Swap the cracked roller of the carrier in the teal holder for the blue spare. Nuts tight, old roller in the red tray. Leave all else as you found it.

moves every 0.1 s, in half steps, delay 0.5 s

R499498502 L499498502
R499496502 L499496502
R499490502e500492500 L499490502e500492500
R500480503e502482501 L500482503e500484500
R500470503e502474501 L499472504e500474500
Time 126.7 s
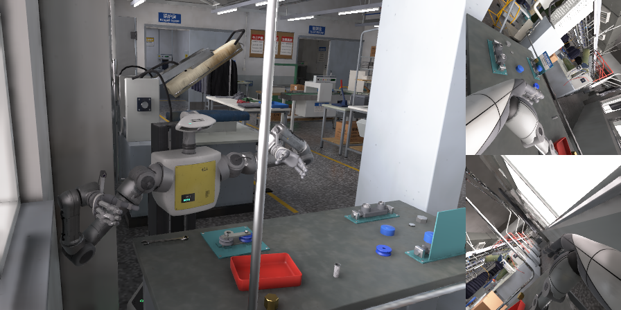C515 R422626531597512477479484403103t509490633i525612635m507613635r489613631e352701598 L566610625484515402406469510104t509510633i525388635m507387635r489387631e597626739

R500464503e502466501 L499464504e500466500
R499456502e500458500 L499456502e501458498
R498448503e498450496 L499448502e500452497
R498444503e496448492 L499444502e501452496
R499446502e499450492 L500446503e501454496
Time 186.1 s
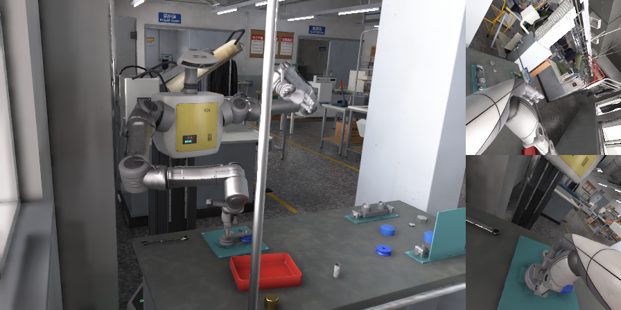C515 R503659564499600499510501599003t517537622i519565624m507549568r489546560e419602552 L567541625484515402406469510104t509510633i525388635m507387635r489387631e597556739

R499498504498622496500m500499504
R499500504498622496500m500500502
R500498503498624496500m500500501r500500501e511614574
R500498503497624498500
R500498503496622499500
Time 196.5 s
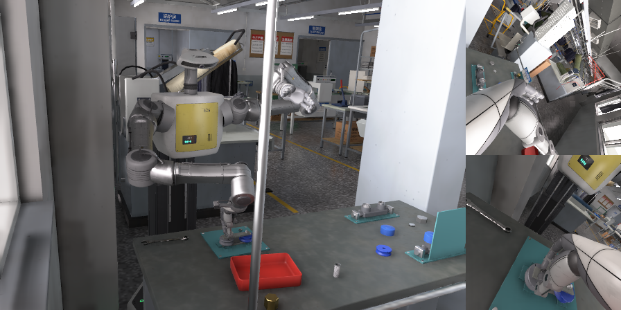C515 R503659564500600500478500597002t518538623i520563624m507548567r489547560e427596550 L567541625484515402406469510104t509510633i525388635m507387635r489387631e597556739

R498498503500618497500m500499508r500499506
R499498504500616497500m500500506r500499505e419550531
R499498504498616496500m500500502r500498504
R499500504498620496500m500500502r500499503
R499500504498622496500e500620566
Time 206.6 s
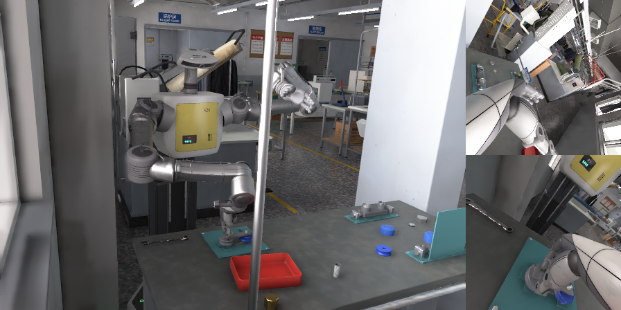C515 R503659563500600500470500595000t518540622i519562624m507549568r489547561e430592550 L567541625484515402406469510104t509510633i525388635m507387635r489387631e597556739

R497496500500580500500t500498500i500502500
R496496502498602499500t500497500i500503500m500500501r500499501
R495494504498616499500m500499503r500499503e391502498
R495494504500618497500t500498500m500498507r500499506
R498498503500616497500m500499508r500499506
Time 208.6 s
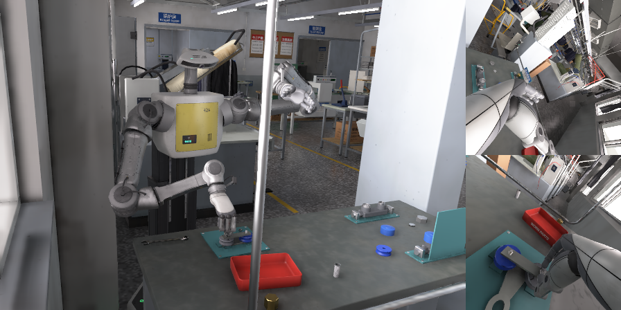C515 R503659564501600501533500406005t517535622i518567624m507547580r489544571e410635573 L567541625484515402406469510104t509510633i525388635m507387635r489387631e597556739

Rt501504500i501495500
R498498499500498500500t501505500i501494499
Rt501505500i501494499
R497500500500496500500t501505500i500500499
R498500503500490500500t500503499i500497499
R496500502500480500500t501505498i501495498m500500498r500500498
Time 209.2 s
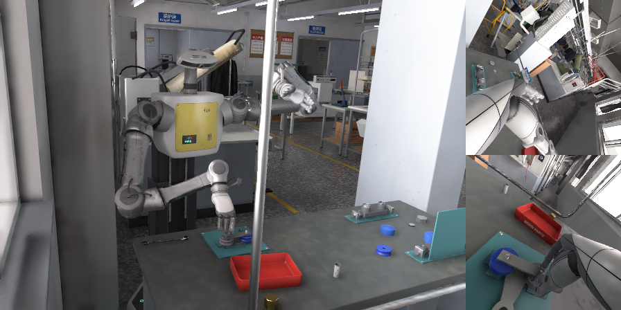C515 R503659564500600500528500404003t517536622i518566624m507547580r489544571e412636574 L567541625484515402406469510104t509510633i525388635m507387635r489387631e597556739

R497500500500462500500t500504498i501494498m500500497r500500497
R496500499500442500500t500505498i501493497m500500496r500500497
R496500499501424498500t501506498i501493497m500500497r500500497e429446458
R496500499501410498500t501507497i501493497m500500497r500500497
R496500499503402500500t501508497i501492497m500500497r500500497
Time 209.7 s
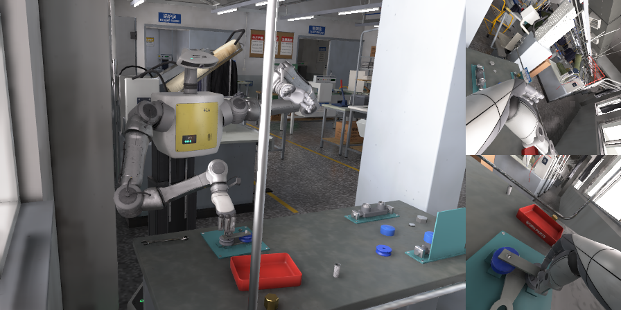C515 R503659564500600500535500407000t518540623i519563624m507547579r489544570e410634573 L567541625484515402406469510104t509510633i525388635m507387635r489387631e597556739

R496500499503400500500t501509497i501491496m500500497r500501497
R496498499501400498500t501510497m500500497
R496498499501400498500t501511496i502490495m500500497r500501498
R496498499501402498500
R496498499503402500500t501511496m500501498r500501498
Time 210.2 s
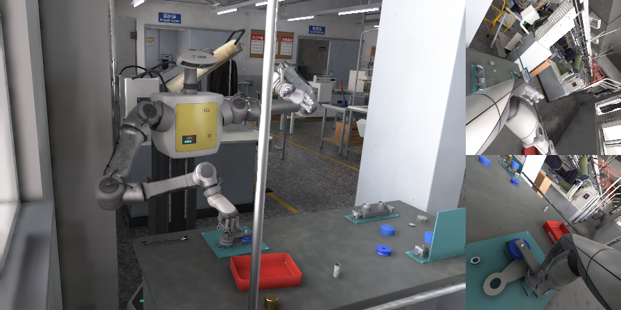C515 R503659564499600500582500443000t518539622i519562624m507547574r489544566e397624565 L566541625484515402406469510104t509510633i525388635m507387635r489387631e597557739

R498498499503402500500
R498498499503400500500
R497498500503398500500t501511496m500501499r499501499
R500498500502398501500
R500498500502406501500
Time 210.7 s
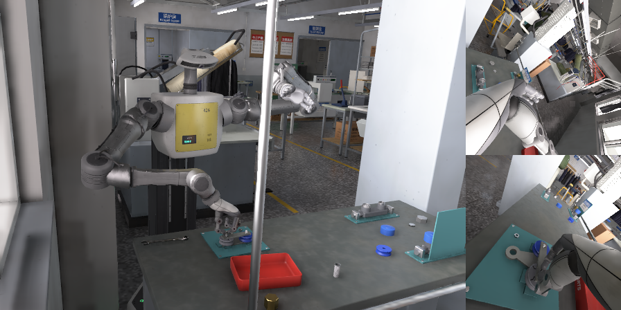C515 R503658564499600499593501537000t518540623i519562624m507547570r489545562e394595550 L566541625484515402406469510104t509510633i525388635m507387635r489387631e597556739

R500498500502416501500
R500498500500434500500
R499498502500452500500
R499498502499472502500t501510495
Rt501511495
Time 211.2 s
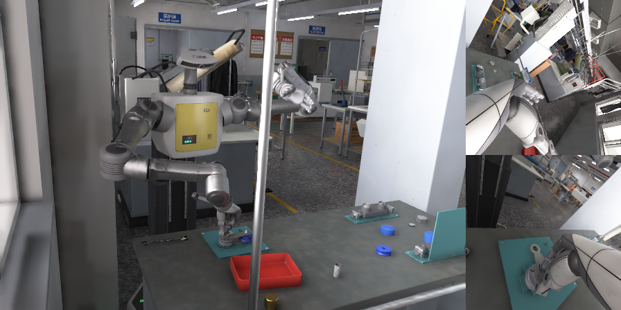C515 R502658563500600500538500593000t518540623i519562624m507549568r489547560e409590547 L567541625484515402406469510104t509510633i525388635m507387635r489387631e597556739

R497500500500498500500t501511495
Rt501511496
Rt501510496i502490496
Rt501505498i501495498
R497500500500502500500t500499500i499500500
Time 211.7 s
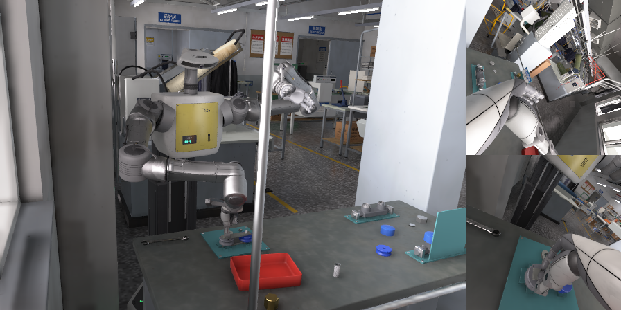C515 R503658564500600500494500600000t518540623i519562624m507549568r488547560e424590548 L567541625484515402406469510104t509510633i525388635m507387635r489387631e597556739

R497500500500510500500i500501500
R497498500500524500500t500499500i500501500
R497498500500544500500t500498500i500502500
R496496502498566499500t500498500i500502500e439496494
R496494502498588499500t499497500i499503500m500499502r500499502
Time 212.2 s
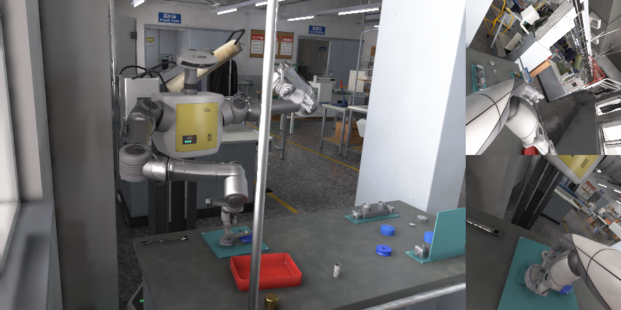C515 R503658564500600500494500600000t518539623i519562624m507549568r488547560e424591548 L567541625484515402406469510104t509510633i525388635m507387635r489387631e597556739

R495494504498604499500m500499506r500499505
R496496502498612499500m500500506r501499506
R498496503500612497500m500500507r501499506e413522515
R499498504501610496500i500499500m500499505r500499505e424564530
R499498504499608494500m500499504r500498504
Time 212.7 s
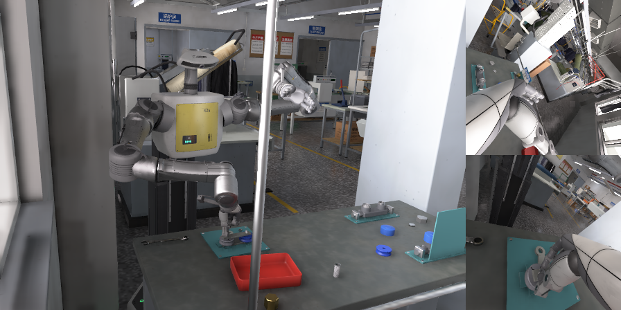C515 R503658563499600499540501592004t517537623i519565624m507548569r488546561e411590547 L567541625484515402406469510104t509510633i525388635m507387635r489387631e597556739

R499500502498606496500m500500502
R500502503498598496500m500500502
R500502503497582498500
R500502503498560499500
R499502502498536499500
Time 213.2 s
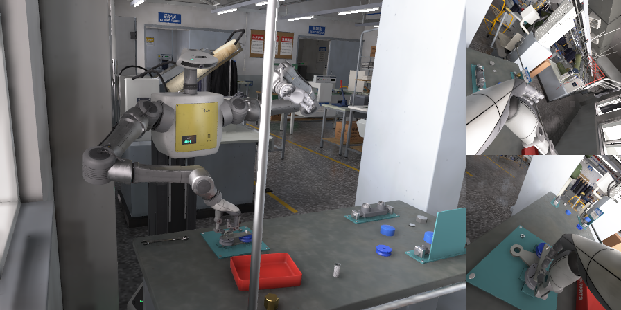C515 R502658564498600500598502517005t517535623i518566624m507547578r489544570e391599552 L566541625484515402406469510104t509510633i525388635m507387635r489387631e597556739

R499502502497516500500
hold
hold
hold
R497498500500498500500t501504500i501496500
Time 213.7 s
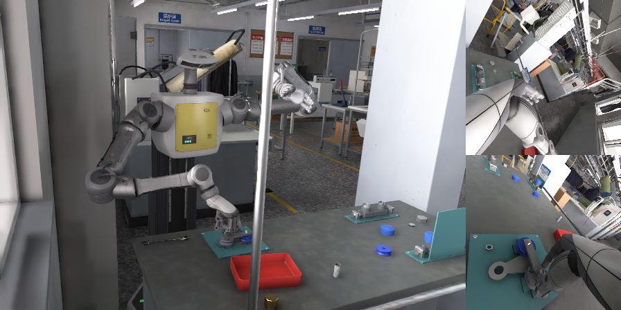C515 R503658564500600501589500455004t517535623i518566624m507547580r489543571e392618561 L567541625484515402406469510104t509510633i525388635m507387635r489387631e597556739

Rt501506500i501494500
R499498502500496500500t501506500
R499500502500494500500t501506499i500500499
R497500500500486500500t500504498i500496498
R498500499500474500500t501506497i501494497m500500498r500501498
R498498499500452500500t500505498m500500497r500500497
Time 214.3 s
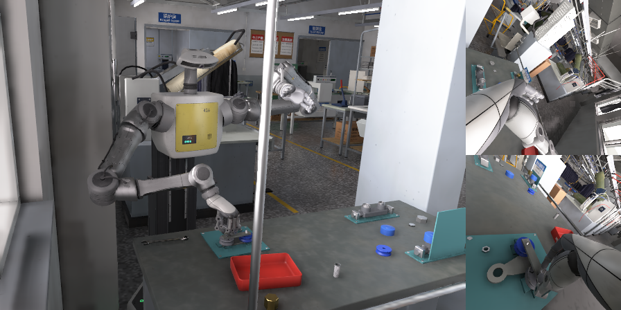C515 R503658564500600500589500454000t518539623i519563624m507547580r489543571e393618561 L567541625484515402406469510104t509510633i525388635m507387635r489387631e597556739

R498498499500432500500t500507497i501493497m500500496r500500497
R497498500501414498500t501508497m500500497r500500497
R497498500503404500500t501508497i501492497m500500497r500500497
R496498499502400501500t501509497i502491496m500500497r500500497e543412460
R498498499502400501500t501510496m500500497r500501497
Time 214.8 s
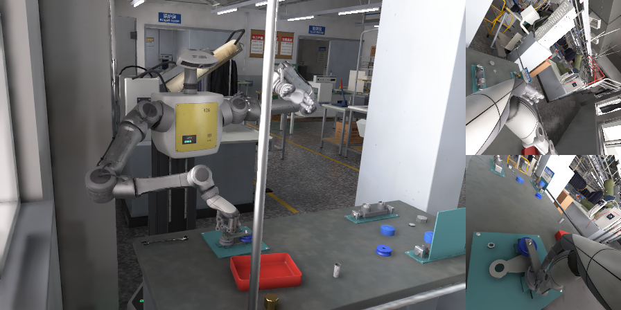C515 R503658564499600500596500473000t518540623i519562624m507547578r489544569e391613559 L567541625484515402406469510104t509510633i525388635m507387635r489387631e597556739

R497498500503398500500t501511496i502490495m500500497r500501497
R497498500503396500500
R497498500503396500500t501511496m500500497r500501498
R499498502502398501500
R499498502502408501500
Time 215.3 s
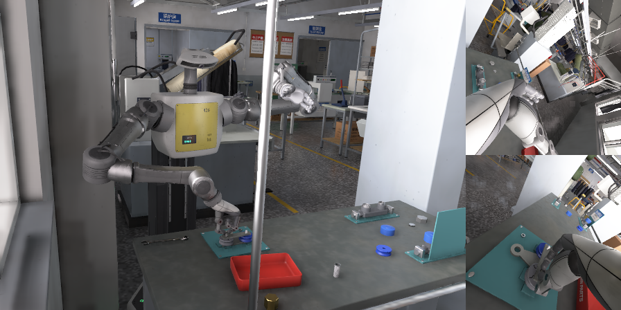C515 R503658564499600499585501553000t518540623i519562624m507547573r489544564e397592549 L567541625485515402406469510104t509510633i525388635m507387635r489387631e597556739

R499500502502422501500t501511495m500501499r500501499
R497500500499442502500t501511495
R497500500499462502500e546494505
R497500500499478502500
hold
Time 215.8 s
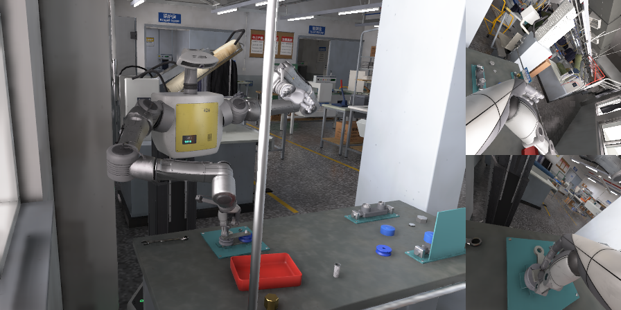C515 R503658563501600500512500599000t518540623i519562624m507547569r489545561e419591548 L567541625484515402406469510104t509510633i525388635m507387635r489387631e597556739

hold
R497498500500500500500
R496496499
R496492499
R497490500
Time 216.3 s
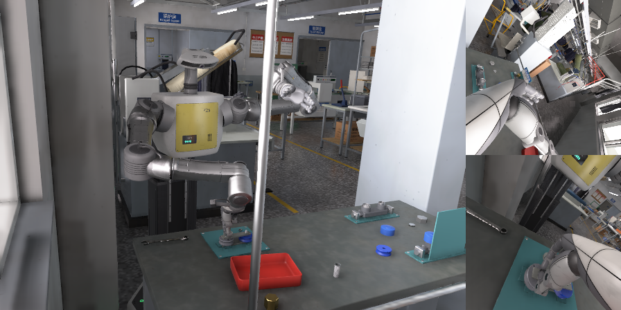C515 R503658563500600500480500598000t518540623i519562624m507548568r489546561e428590549 L567541625484515402406469510104t509510633i525388635m507387635r489387631e597556739

R497488500
R497488500
hold
R499496502
hold
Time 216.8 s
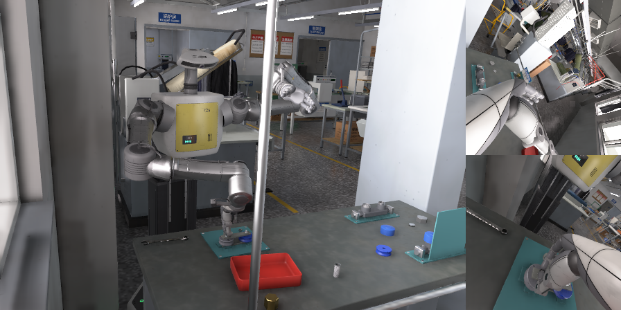C515 R503657563500600500480500598000t518540622i519562624m507548568r489546561e428589549 L567541625484515402406469510104t509510633i525388635m507387635r489387631e597556739

hold
R497498500
hold
hold
R501498496500512500500t501510496m500501499
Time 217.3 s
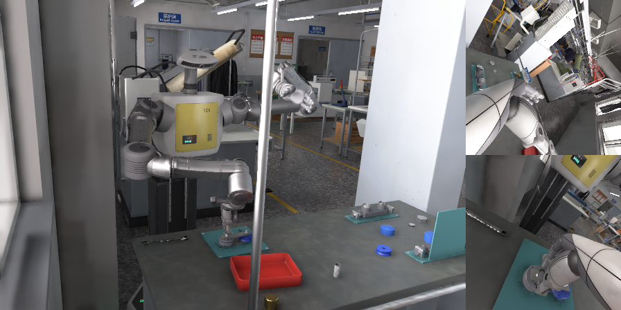C515 R503656563500600500480500598000t518540622i519562624m507548568r489546561e427588548 L567541625484515402406469510104t509510633i525388635m507387635r489387631e597556739

R507498490500528500500t501510497i501491496
R512498484500544500500t501509497
R516498479498556499500t501509496
R519498475498566499500t501509496e465502496
R523498470500576497500t501508497e461500495
R526500469500580497500t501508497e458498496
R523506473500580497500t501508497i502491496
R519524479500576500500t501508497
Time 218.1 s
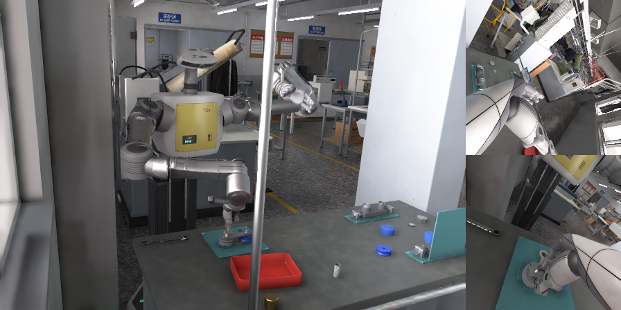C515 R505656561499600500503500600000t518540623i519563624m507549568r489546561e424589548 L567541625484515402406469510104t509510633i525388635m507387635r489387631e597556739

R512538484500568497500
R505544494500552497500
R500540500500534497500
R499530502498522499500
R498522503498514499500
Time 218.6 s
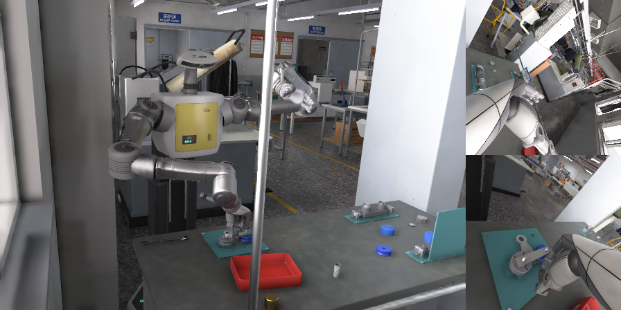C515 R512657553499600500565500576000t518540623i519563625m507549568r489546561e413589547 L567541625484515402406469510104t509510633i525388635m507387635r489387631e597556739

R496514502498508499500
R497506500498504499500
R497502500
hold
hold
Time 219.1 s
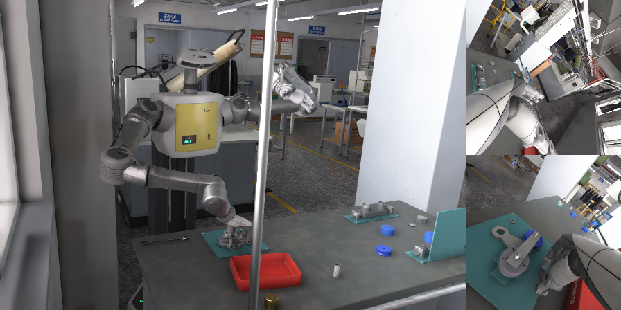C515 R513666552499600501588500548000t518540623i520562625m507549568r489546561e408595549 L566541625484515402406469510104t509510633i525388635m507387635r489387631e597556739

Rt500504498i500496498
Rt500501500i500500501
Rt500499500i500501500
hold
Rt500498500i500502500
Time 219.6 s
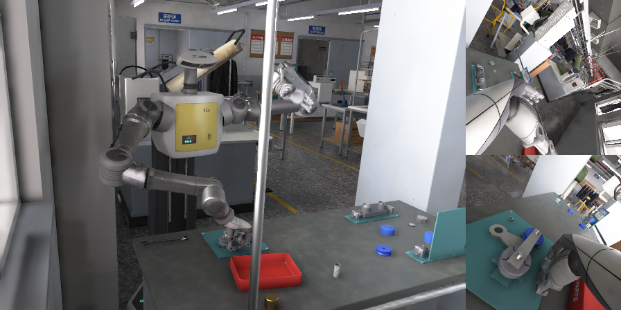C515 R513668552500600500589500545000t518540623i520562624m507549568r489546561e408595549 L567541625484515402406469510104t509510633i525388635m507387635r489387631e597556739

Ri500502500
Rt499495500i499505500m500500501r500500501
Rt499494500i499505500m500499506r500498505
Rr500497507
Rm500500506r500498507
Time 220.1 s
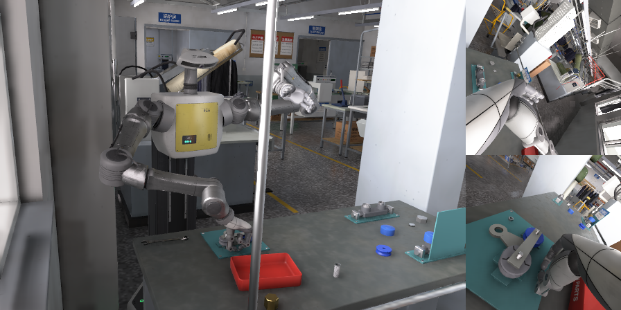C515 R513668552500600500589500545000t518539623i519563624m507549568r489546561e408595549 L567541625484515402406469510104t509510633i525388635m507387635r489387631e597556739

Ri500500499m500500506r500500505
Rm500499506r500500503
Rr500500502
R497496500
R497488500r500500501
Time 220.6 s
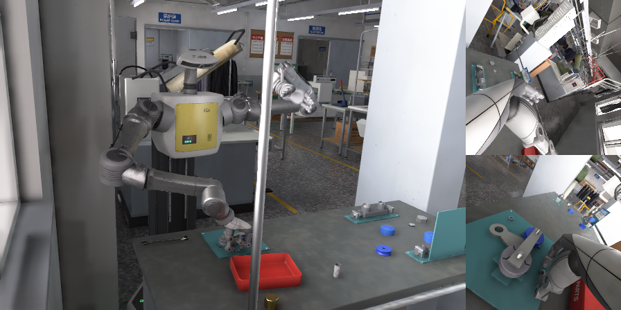C515 R513668552500600500589500545009t517533623i519569624m507548573r489544566e408595549 L567541625484515402406469510104t509510633i525388635m507387635r489387631e597556739

R499478502i499500500e504484495
R499464502t500501499
R499448502500502500500
R497442508500518500500
R495440516500546500500
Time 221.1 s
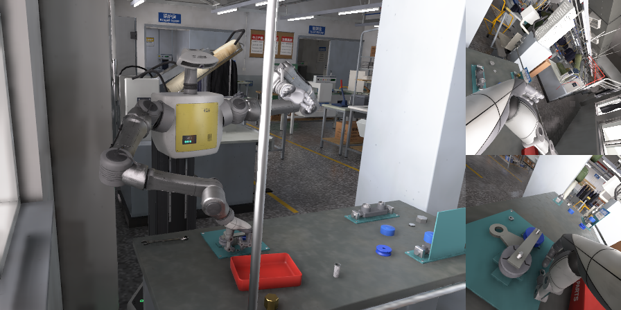C515 R513668552500600500589500545009t517532623i519569623m507547580r489543571e408595549 L567541625484515402406469510104t509510633i525388635m507387635r489387631e597556739

R495454526500570500500
R495474534500584500500
R496490535498590499500
R496494535498596499500
R496496535498598499500
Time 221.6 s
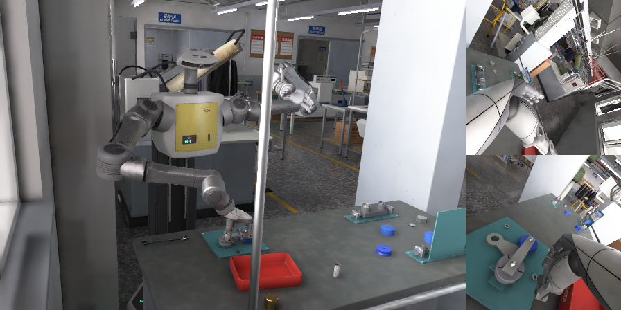C515 R513658552500600500591500541008t517533622i518569623m507547580r489543571e406589547 L567541625484515402406469510104t509510633i525388635m507387635r489387631e597556739

R496496535498598499500
R497494533497592500500
R495494529497576500500
R496498522499556502500
R496500515499538502500
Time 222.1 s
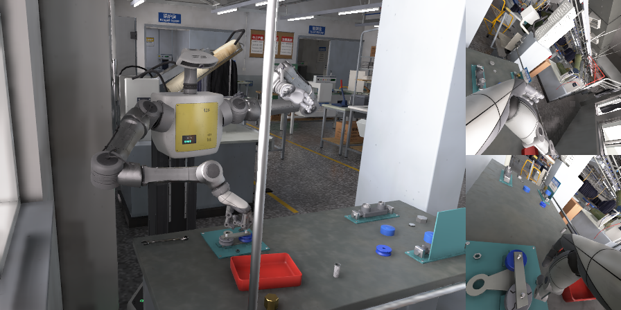C515 R512651560499600501592501460008t517533622i518569623m507547580r489543571e403606553 L566541625484515402406469510104t509510633i525388635m507387635r489387631e597556739

R497500508499522502500
R496500505
hold
hold
hold
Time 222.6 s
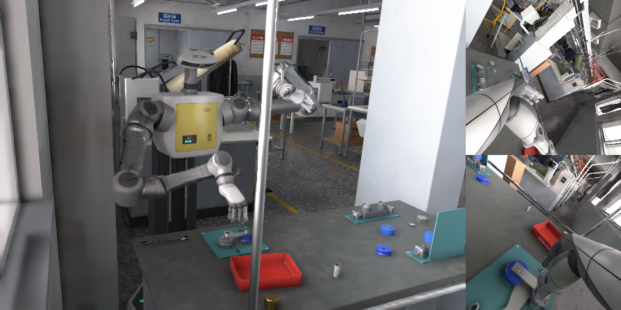C515 R512650567501600501547500412008t517533622i518569623m507547580r489543571e418619561 L567541625484515402406469510104t509510633i525388635m507387635r489387631e597556739

Rt500499501i500501501m499500501
Rt498493506i499510508m499500509
Rt495479512i502525513m498513535
Rt493465510i505535509m498535549
Rt494466504i504528503m498556541
Ri506513499m502550519
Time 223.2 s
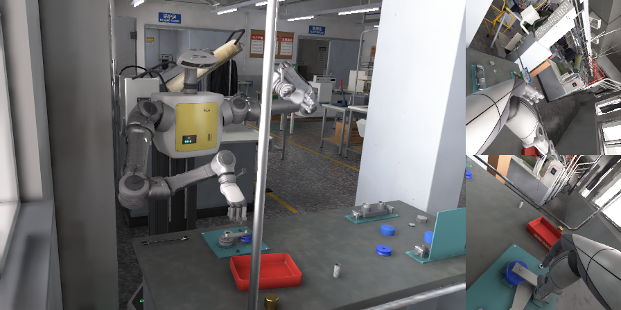C515 R512650568500600500541500409008t517533622i518569624m507547580r489543571e419620562 L567541625484515402406469510104t509510633i525388635m507387635r489387631e597556739

Ri504507499m502531504
Rt500497499m502514500
hold
Rt500502501i500498501m500499500
R497502500t501506501i500494501m500494500
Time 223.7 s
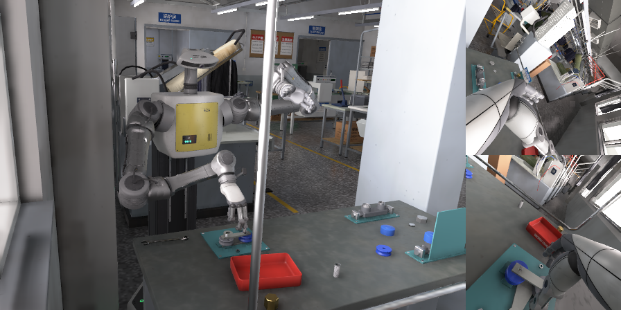C515 R512650568500600500541500409088t510495634i522608636m504591634r489543571e419620561 L567541625484515402406469510104t509510633i525388635m507387635r489387631e597556739

R498506499t501509501i500491501m500491500
R498512499500498500500t502510500i500492499m500490500
R498516499t502510500m500490500
R497518498500498500500t502509500m500490500
R496518499500498500500t502510500i501497499m500489500
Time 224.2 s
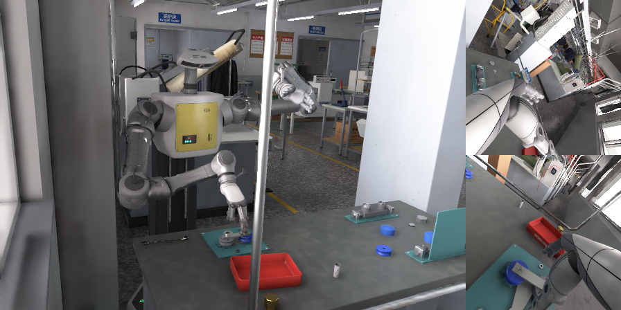C515 R512650568500600500541500409100t509493634i525609636m507610635r489543571e419620562 L567541625484515402406469510104t509510633i525388635m507387635r489387631e597556739

R497518500t502510500i500493500m500489500
R497516500t502510500i500490500m500489500e498500499
R498516499t502510500i500490500m500489500
R498516499t501508500i500490500m500495500
R497516500t500502500i500490500m500495500
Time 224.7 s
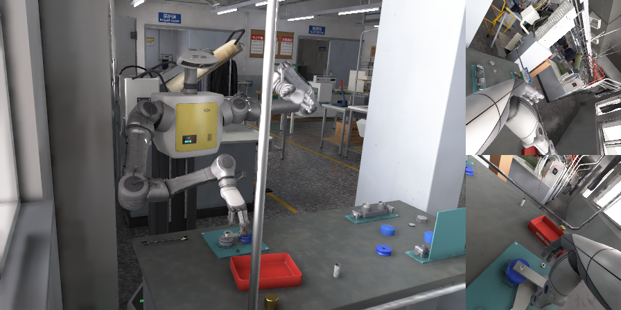C515 R512655567500600500543500410071t512509634i525599635m506593635r489543571e418622562 L567541625484515402406469510104t509510633i525388635m507387635r489387631e597556739

R497510500t500502500i500495500
R497506500t500502500i500495500
Ri500499500
Rt500499500
R497500500t500499500
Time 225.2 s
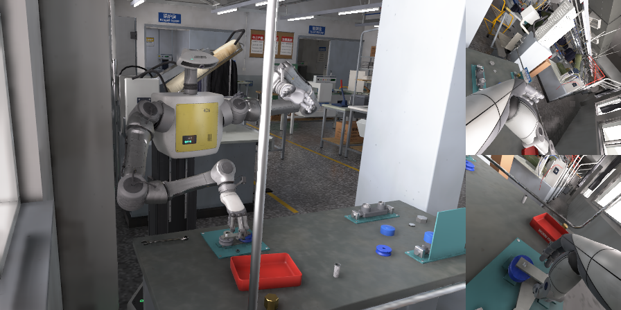C515 R512659567500600500543500410044t514522634i525585635m506580635r489543571e417622563 L567541625484515402406469510104t509510633i525388635m507387635r489387631e597556739

Rt500501500i500498500
Rt500501500
hold
hold
Rt500502500i500498500m500497500
Rt501505500i500495500m500495500
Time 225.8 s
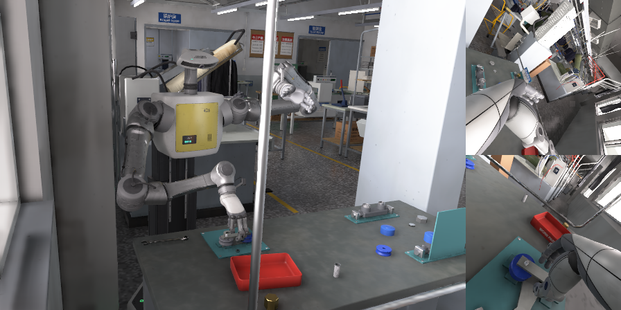C515 R512660567500600500543500410040t514522634i525580635m506577635r489543571e417623563 L567541625484515402406469510104t509510633i525388635m507387635r489387631e597556739

Rm500495500
Rt501505500i500495500m500495500
Rt501504500i500495500m500495500
Rt501504500i500495500m500495500
Rt501504500i500495500m500495500
Rt500499500i500495500m500495500
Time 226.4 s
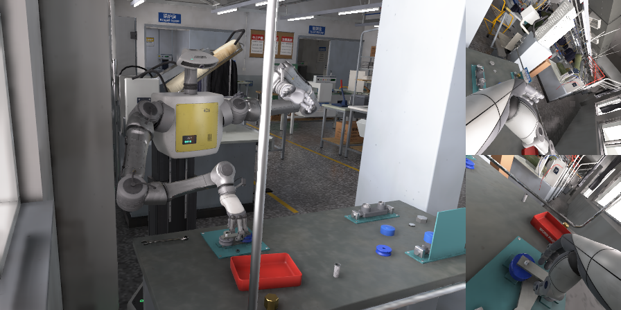C515 R512660567500600500543500410030t515527634i525574635m506573635r489543571e417623563 L567541625484515402406469510104t509510633i525388635m507387635r489387631e597556739

R497498500i500495500m500497500
Rt500502500i500499500
Rt501512497i500498499m500497498r500500499
Rt502520495i499495498m500493497r500500497
Rt502523493i498491497m500491496
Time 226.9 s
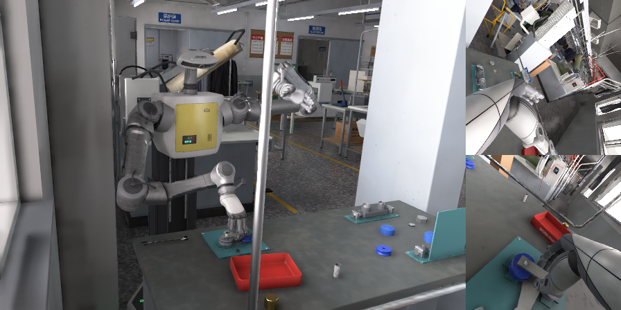C515 R512660567500600500543500410020t515530635i526567636m506566636r489543571e417623563 L567541625484515402406469510104t509510633i525388635m507387635r489387631e597556739

Rt502520494r500500497
Rt502520494i498490497m499489495r500500497
Rt502520494r500500497
Rt502520494r500500497
Rt502520493r500501497
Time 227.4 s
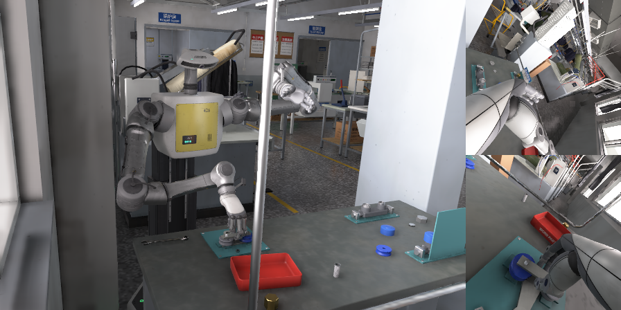C515 R512660567500600500543500410017t516532634i525566635m507566636r489543569e417623563 L567541625484515402406469510104t509510633i525388635m507387635r489387631e597556739

Rt502521493r500501497
Rt502520494r500501497
Rt501520494r500501498
Rt501520494r500501498
Rt501520494r500501499
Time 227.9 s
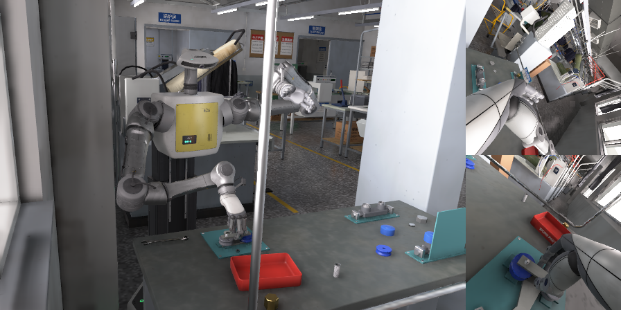C515 R512660567500600500543500410016t516532634i525565636m506565636r489544564e417623563 L567541625484515402406469510104t509510633i525388635m507387635r489387631e597556739

Rt501520494r500501499
R497496500t501520494
R497492500t501520494
R497488500t501520494
R499486502t501520494
R497482500t501520494
R497480500t501520494
